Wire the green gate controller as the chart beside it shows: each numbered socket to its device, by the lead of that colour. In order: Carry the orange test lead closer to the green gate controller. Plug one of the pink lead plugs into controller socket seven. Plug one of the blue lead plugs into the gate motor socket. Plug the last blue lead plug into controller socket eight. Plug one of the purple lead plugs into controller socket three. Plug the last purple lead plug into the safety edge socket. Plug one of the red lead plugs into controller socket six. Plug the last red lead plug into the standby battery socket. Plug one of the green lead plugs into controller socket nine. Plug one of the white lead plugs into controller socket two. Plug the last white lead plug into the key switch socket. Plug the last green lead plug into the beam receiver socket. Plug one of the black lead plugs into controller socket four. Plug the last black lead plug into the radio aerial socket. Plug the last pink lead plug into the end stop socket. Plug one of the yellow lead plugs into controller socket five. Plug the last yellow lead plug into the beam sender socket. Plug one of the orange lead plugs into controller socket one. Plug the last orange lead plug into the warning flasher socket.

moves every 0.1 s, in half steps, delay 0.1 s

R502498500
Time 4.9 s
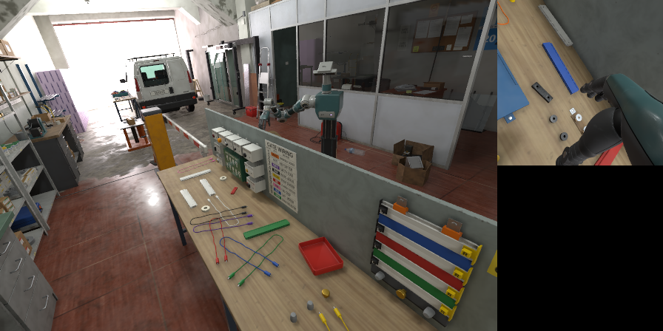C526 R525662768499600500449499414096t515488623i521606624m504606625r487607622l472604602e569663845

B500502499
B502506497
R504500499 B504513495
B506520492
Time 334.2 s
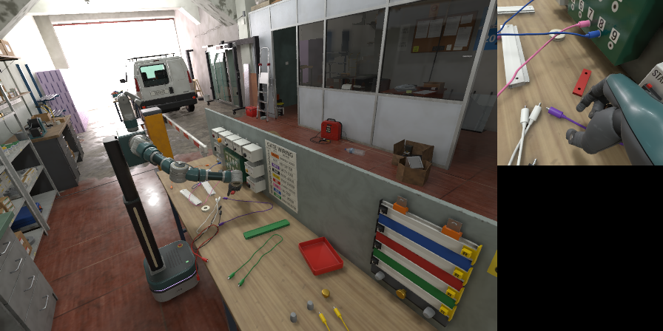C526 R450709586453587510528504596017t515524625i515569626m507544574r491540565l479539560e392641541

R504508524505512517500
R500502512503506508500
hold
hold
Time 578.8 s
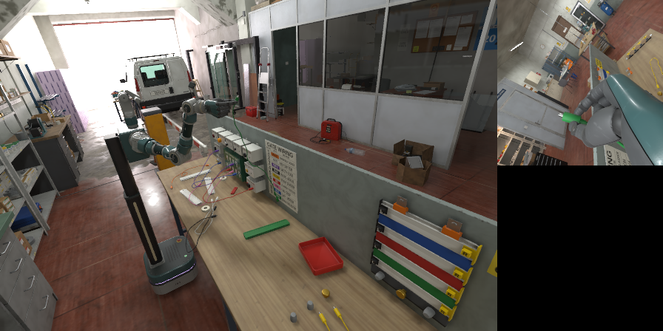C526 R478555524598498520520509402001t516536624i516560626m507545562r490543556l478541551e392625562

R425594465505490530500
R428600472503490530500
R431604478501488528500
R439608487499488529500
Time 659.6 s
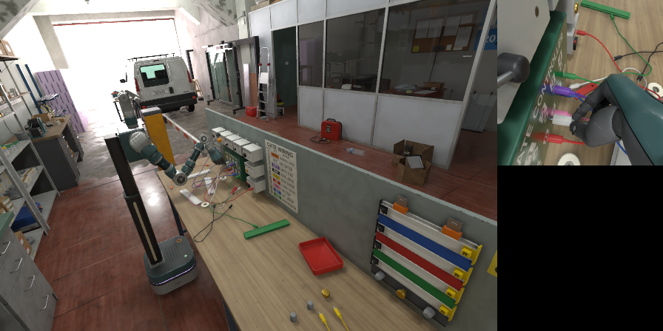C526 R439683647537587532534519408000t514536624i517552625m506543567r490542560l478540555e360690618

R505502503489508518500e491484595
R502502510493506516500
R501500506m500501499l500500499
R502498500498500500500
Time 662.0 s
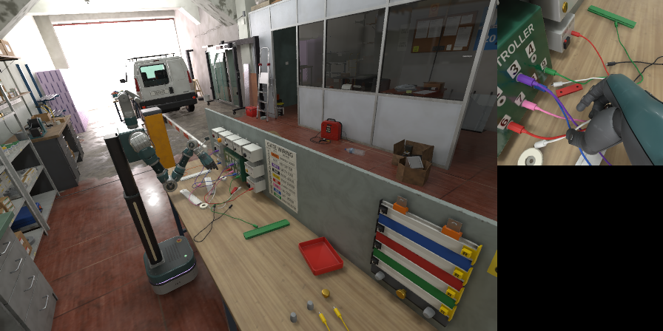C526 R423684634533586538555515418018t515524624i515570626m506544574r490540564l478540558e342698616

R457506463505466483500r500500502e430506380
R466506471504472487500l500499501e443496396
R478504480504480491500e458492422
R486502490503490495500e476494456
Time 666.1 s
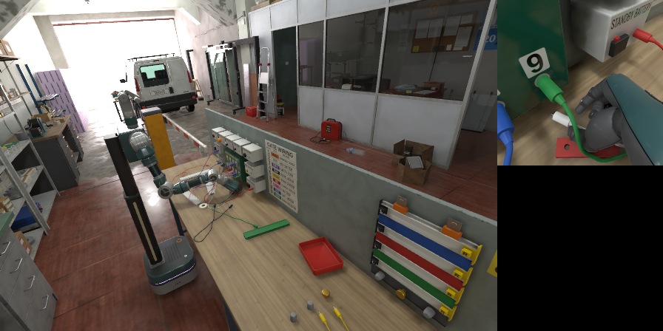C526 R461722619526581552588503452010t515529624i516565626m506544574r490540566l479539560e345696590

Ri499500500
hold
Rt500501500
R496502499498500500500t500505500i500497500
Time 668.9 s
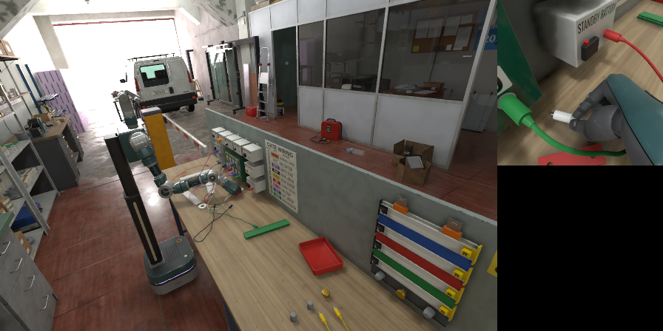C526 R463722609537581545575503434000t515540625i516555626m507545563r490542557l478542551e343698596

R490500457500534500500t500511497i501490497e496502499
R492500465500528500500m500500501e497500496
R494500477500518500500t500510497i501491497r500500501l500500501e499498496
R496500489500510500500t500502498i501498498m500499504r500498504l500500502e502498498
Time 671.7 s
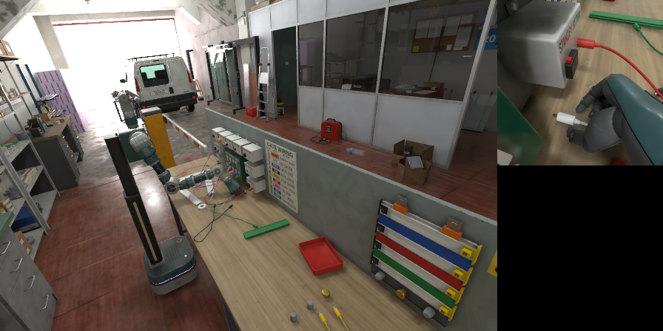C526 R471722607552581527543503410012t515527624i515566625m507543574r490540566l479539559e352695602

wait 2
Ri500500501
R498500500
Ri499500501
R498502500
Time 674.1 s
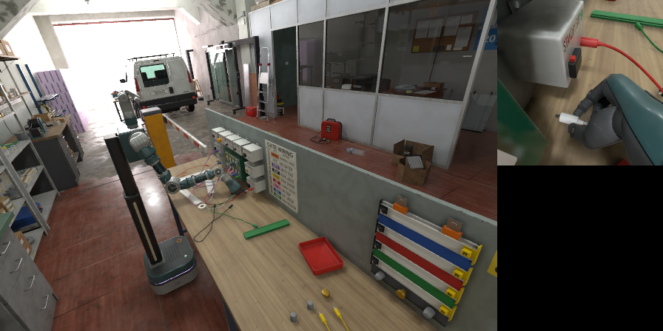C526 R472722607553581527543502410003t516533624i517557626m507544566r490540559l479540553e353695602

Rt500499500i500502500
Rt500498500i500502500l500500501
Rt500498500i500503500
Rt500496500i499505500
Rt500496500i499505500
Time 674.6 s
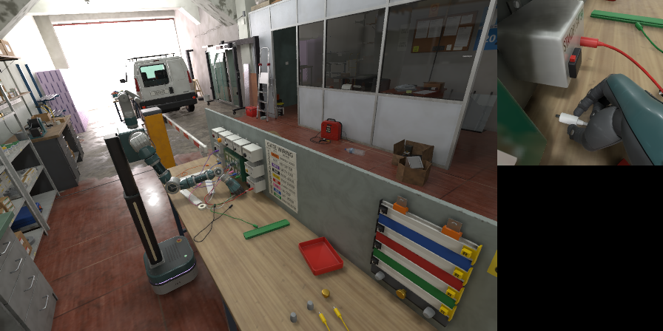C526 R472723607553581527543502410006t516530624i517559625m507544569r491540561l479540555e353695602

Rt499496500i499505500
hold
Rt499498500i499504501
R498500502
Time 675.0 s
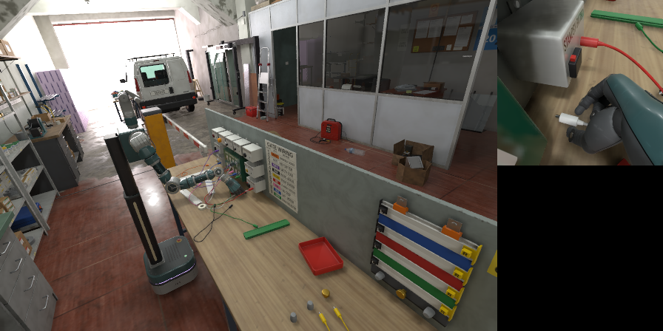C526 R472723607553581527543502410011t516527624i516562625m507544569r491540561l479540555e353695602

R501502506t499501500m499500506r500500505l500499505
Rt500507499i500497499m499500504r500500504l500500504
Rt501511498i501493498m500500499r499501500l500501500
Rt501511498i501491498m500500497r500500497l501501497
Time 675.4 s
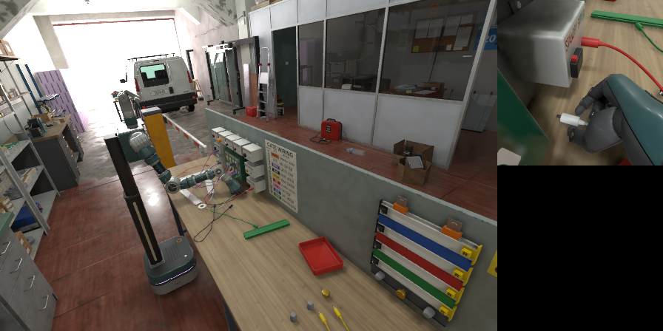C526 R472723607553581527543502410008t515530624i516562625m506544573r490540565l478539559e353695603

Rm500500497r500500497
Rt500507498i501494498m500500497r500500497l501501498
Rt500507498i501493498m500500497l500500498
Rm500500497r500500497l500500498
Rm500500497r500501497l500500498
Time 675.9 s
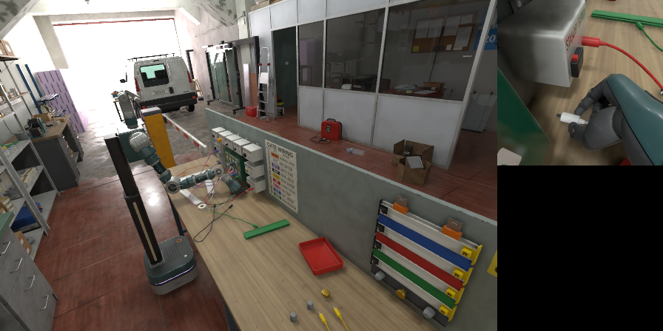C526 R472723607553581527543502410002t516534623i517559624m506544567r490540560l479540554e353695603

R496498501t500509497i501491497m500500497l500501498
R484484493502500498500t500514496i501487495m500501498l500501498
R468464481503500495500t500511497i501489496m500501498r499501499
R450442468504502489500t500506498i501494498l500501499
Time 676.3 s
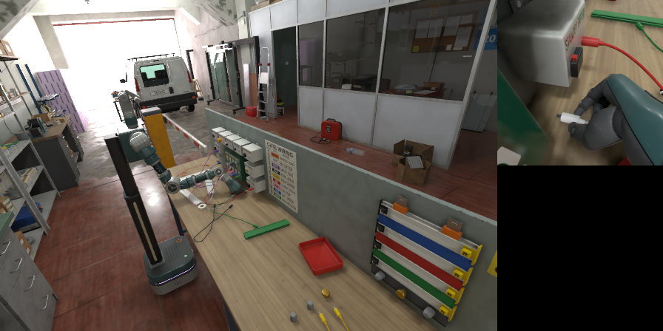C526 R471722607553580527543503410002t516534623i516559624m506544564r490541557l478541552e352695602

R440428462505502485500t501504499i501495499r500501499
R440422460509502480500t501506498i501494498r500501499e443512464
R447416463510504476500t501509498i501492498e447508467
R456410467511506472500t500511497i501490497e455504465
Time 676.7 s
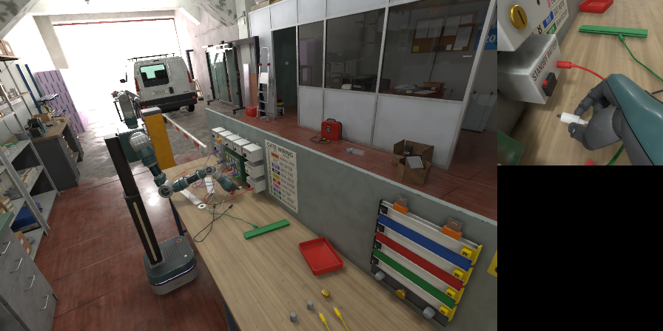C526 R461708600561573530542503409003t516534623i516559624m506545563r490542556l478542551e341699597

R465404474511508470500t501512496i502488496r500501500e466500459
R474402480510508466500t501513495i503486494e474500470
R477402484510508466500t501507498i502491497e480502491
R479400485512508463500t500505499i500494498e484504501
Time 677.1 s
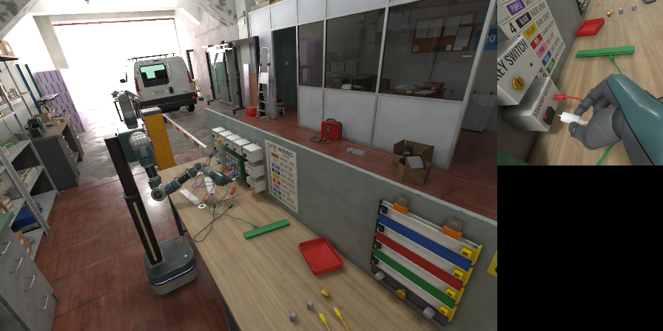C526 R454688594577556532538501407002t516535623i516559624m506545563r490543556l478542551e333699590

R479398485512508463500t500504499i500496499e490500490
R479402485510508464500e495498485
R481402485510508464500t501507498i501494498e501498496
R481400487510508466500i501493498e510500512
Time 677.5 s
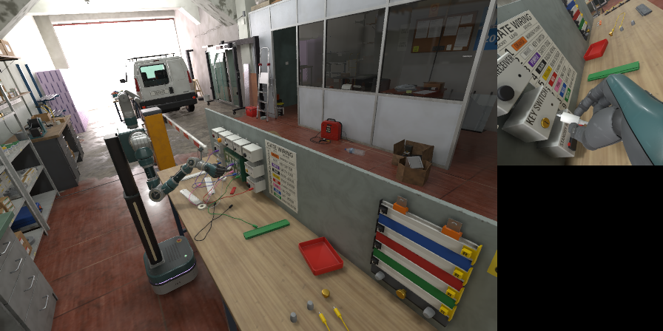C526 R450666590590532531532500405003t515533624i516559625m506545563r490543556l478542551e331699588

R482398491510508468500t501509497i501491497e522500520
R485398497507506472500t501511497i501489497e534498520
R486396500506506477500t501513496i502488496e548494518
R486394502505506481500t502514496i503486495
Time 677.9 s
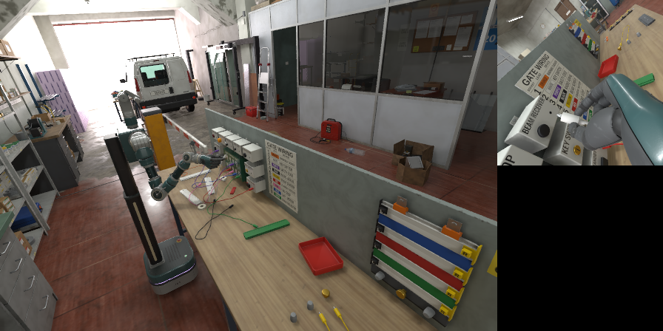C526 R447645588596509527527500404002t515534623i516559625m506545563r490543556l478542551e335699592

R489396506505506483500t502516495i503484494e568484530
R490396510503504485500e576478529
R488394512502504487500i502483493e583470522
R488394512502504487500t501511497i501488496e588462513
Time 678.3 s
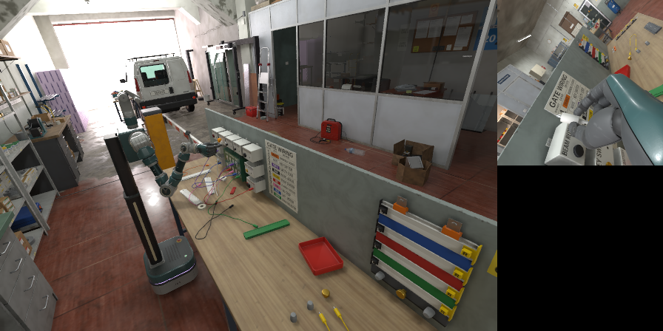C526 R445623589597496523523500403001t515535624i517558625m506545563r490543556l478542551e349696597

R490394512502504487500t501506499i500493498e590454512
R490394512502504487500e588448515
R488396512502504487500t501507498e584440517
R488402512502502489500e576440517
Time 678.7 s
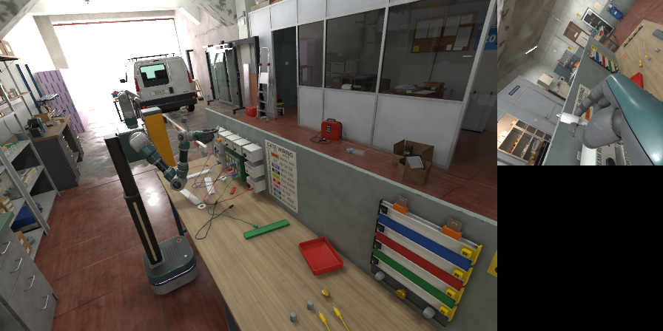C526 R444600591597487520520499402002t515534624i516559625m506545563r490543556l478542551e367687601

R490412510502502489500e565442513
R491434508503502491500e546454510
R493456505501502494500
R494476503
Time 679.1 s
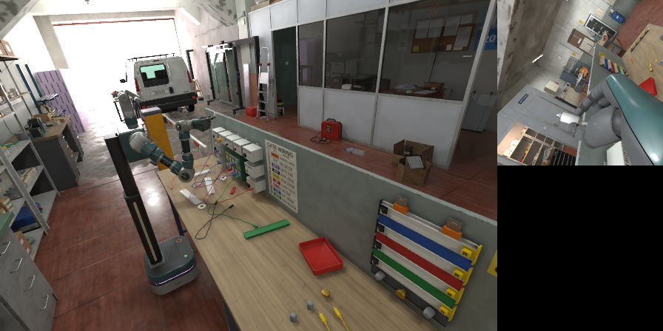C526 R442582593596480518518500402002t515534624i516559625m506545563r490543556l478542551e381675604

hold
hold
hold
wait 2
R494498501
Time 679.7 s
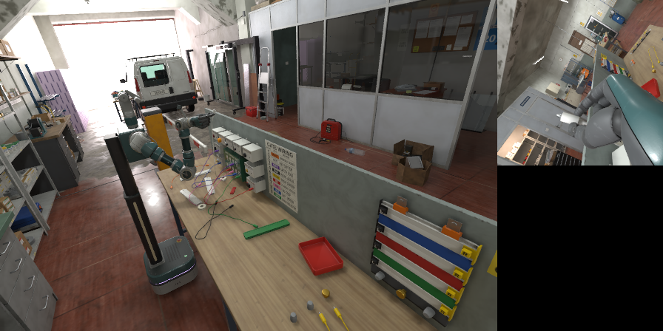C526 R442580593596479518518500402002t515534624i516559625m506545563r490543556l478542551e383673605

hold
hold
hold
R493478507
R489456516
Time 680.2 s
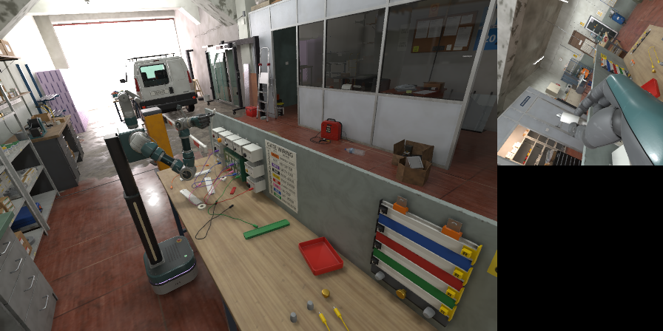C526 R442579593596479518518500402002t515534624i516559625m506545563r490543556l478542551e383673605

R486434525500500498500e546440518
R485420531e551426521
R483412531502500498500e549416526
R481410530501500496500e543414527
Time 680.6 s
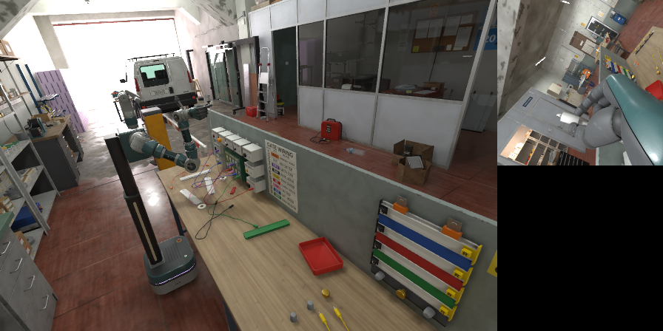C526 R440565598596478517518500402002t515534624i516559625m506545563r490543556l478542551e392662609

R481410530e537416526
R483410529499500496500
R485408527
R488408523t501508497i501492497
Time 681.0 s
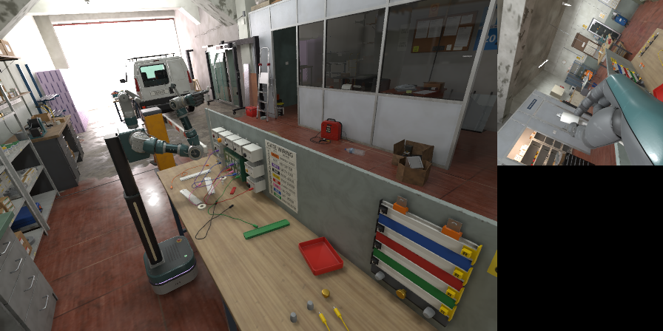C526 R437547604596476517517500402002t515534624i516559625m506545563r490543556l478542551e400643615

R492406514t502510497i502490496e515412518
R497406505500500498500t502512497i502488496e511414504
R503408495t501514496i502487496
R510410486t501516495i502485495
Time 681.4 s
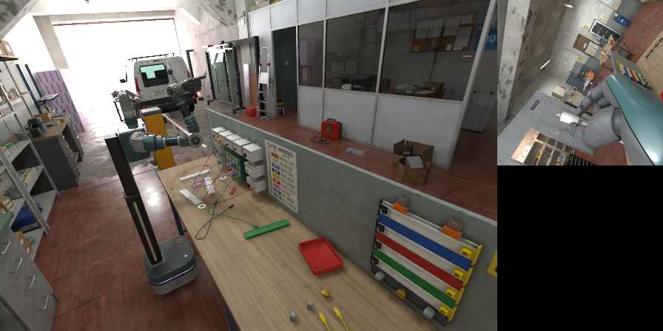C526 R436527606596476517517500401002t516534624i516558625m506545563r490543556l478542551e403623620

R520420474500498498500t502517494i503483493
R531432458
R542456442500500500500t502518494i503482493e501464461
R549478432
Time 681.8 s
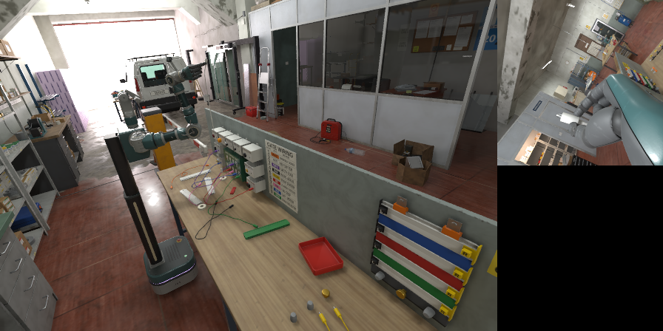C526 R443512599595475517518500402001t515535624i516558625m506545563r490543556l478542551e403608619

R552496428500500500500
R550502428
R550504430498500502500
R550504430
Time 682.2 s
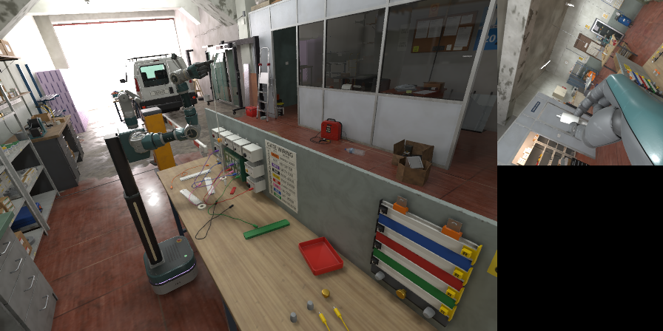C526 R454511583596476517518500402001t515535624i516558625m506545563r490543556l478542551e403606610

R550504428t503517494i503484494e499498451
R550506428500500500500t503518493i503483493
R552506428t502516495i502485495
R552504430500500502500t502517494i503483494
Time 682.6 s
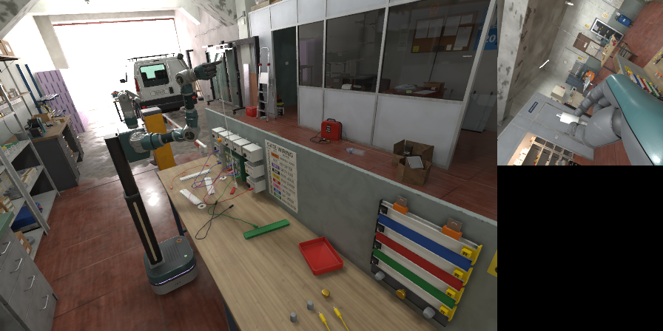C526 R466513568596478518518500402001t515535624i516558625m506545563r490543556l478542551e403605601

R550506430t502518494i503482493
R548510430
R550522436500502502500
R547536447499500504500
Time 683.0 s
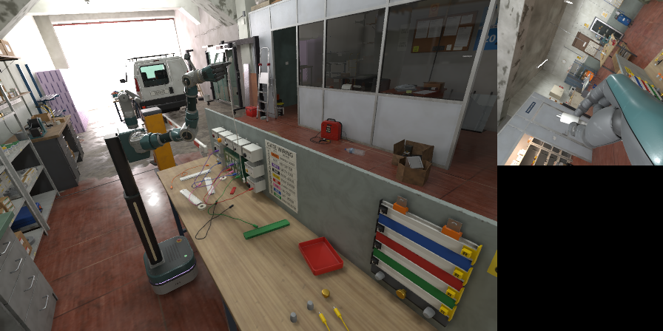C526 R478515553596479518518500402001t515535624i516558625m506545563r490543556l478542551e402602594

R539552467499500504500
R526560485t502513496i502488496e503546481
R514550498500502502500t501508497i501493497e501546484
R504536501e503530491
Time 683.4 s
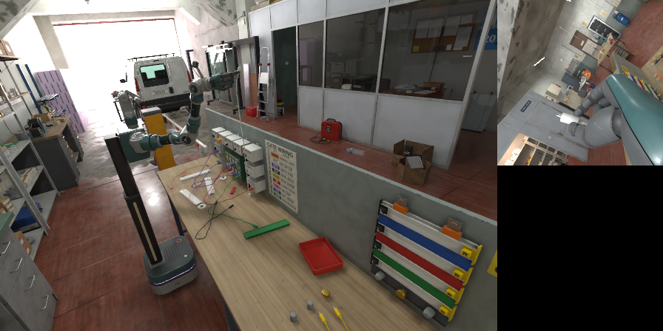C526 R487526547597481518518500402001t515534624i516558625m506545563r490543556l478542551e402606590

R498516502500500502500i501492497
hold
hold
hold
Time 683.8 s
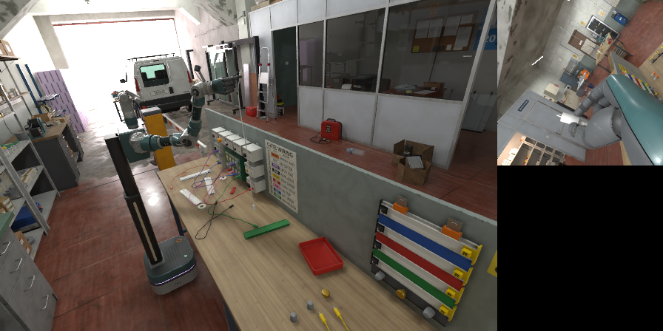C526 R488529547597482517518500402002t515534624i516558625m506545563r490543556l478542551e402610589

hold
hold
hold
hold
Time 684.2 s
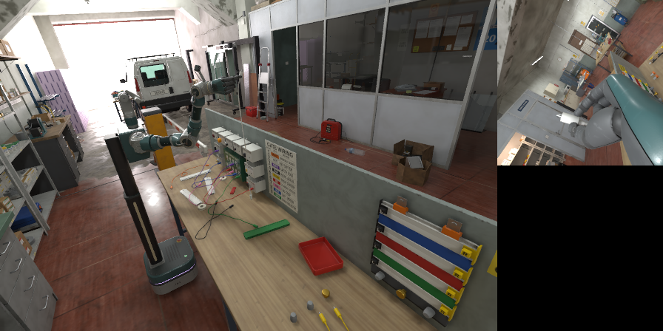C526 R488529547597483517518500402002t515534624i516558625m506545563r490543556l478542551e402610589

hold
hold
hold
hold
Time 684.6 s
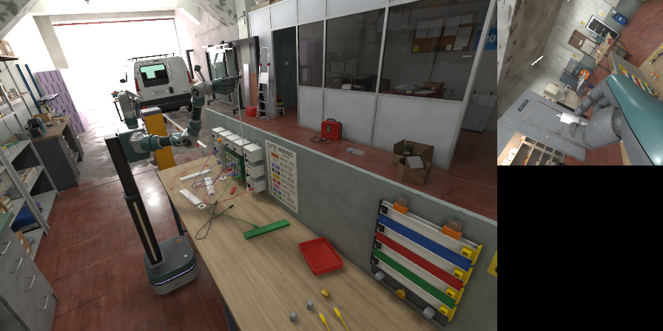C526 R488529547597483517518500402002t515534624i516558625m506545563r490543556l478542551e402610589

hold
hold
hold
hold
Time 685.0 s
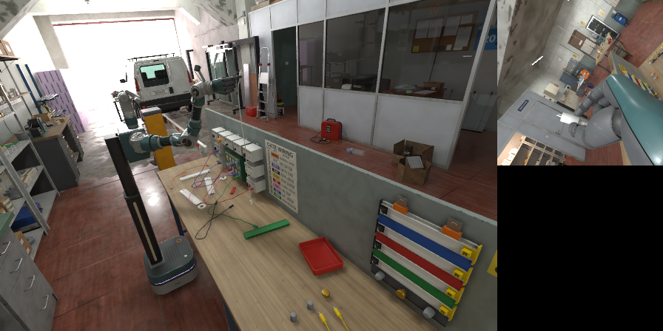C526 R488529547597483517518500402002t515534624i516558625m506545563r490543556l478542551e402610589

hold
hold
hold
hold
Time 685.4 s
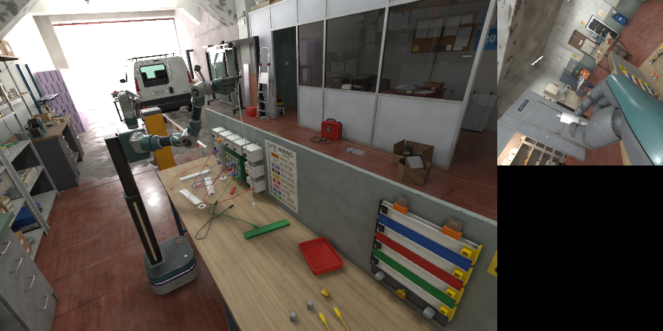C526 R488529547597483517518500402002t515534624i516558625m506545563r490543556l478542551e402610589

hold
hold
hold
hold
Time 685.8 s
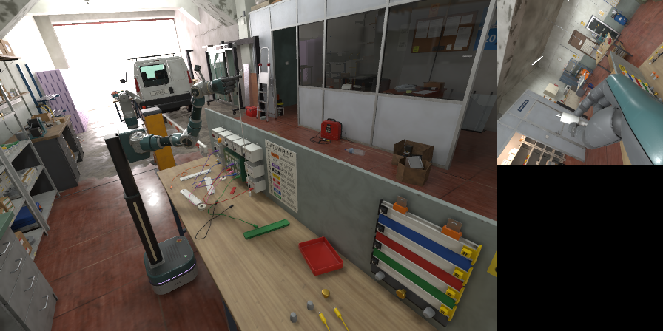C526 R488529547597483517518500402002t515534624i516558625m506545563r490543556l478542551e402610589

hold
hold
hold
hold
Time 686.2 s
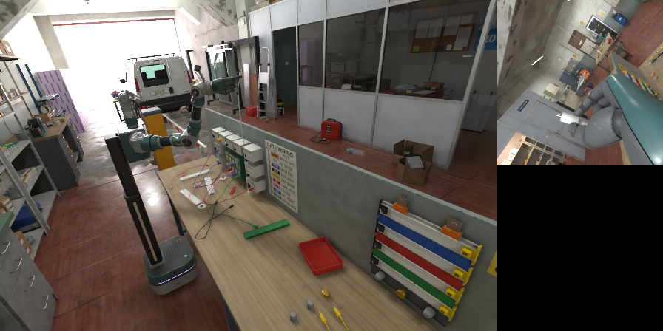C526 R488529547597483517518500402002t515534624i516558625m506545563r490543556l478542551e402610589

hold
hold
hold
hold
